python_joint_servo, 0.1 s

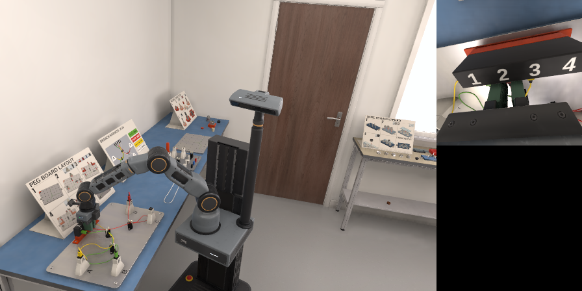R joints 49 40 80 -1 58 26, 416 -410 65, 1 -3 -100, -96 -27 0, 10. Torso joints 466. Base. Camera 1105 554 987, -82 -40 -41, -47 88 7
arm.servo_j([0.851, 0.707, 1.402, -0.014, 1.009, 0.450])
arm.gripper.move(0.010)
torso.move(0.466)
base.move(0.000, 0.000, 0.000)

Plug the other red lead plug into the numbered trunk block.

arm.servo_j([0.848, 0.704, 1.405, -0.014, 1.008, 0.451])
arm.gripper.move(0.024)
base.move(0.000, 0.000, 0.001)
